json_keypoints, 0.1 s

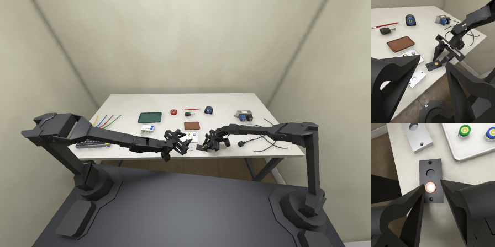R 386 -64 820, -3 54 -84, 100 7 1, 28. L 309 48 985, 68 -57 -47, -66 -75 -5, 45. Camera -125 9 1511, 72 8 -69, 11 -99 0
{"right": {"points": [389.5, -129.1, 920.5, 362.0, -65.9, 819.4, 409.6, -62.5, 819.8]}, "left": {"points": [227.3, 115.6, 1040.8, 287.5, 23.4, 983.0, 330.2, 71.9, 986.5]}}

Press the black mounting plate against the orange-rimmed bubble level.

{"right": {"points": [388.3, -130.8, 925.4, 350.9, -70.0, 823.6, 415.3, -65.2, 823.3]}, "left": {"points": [227.6, 115.4, 1040.6, 287.7, 23.3, 982.7, 330.5, 71.7, 986.2]}}
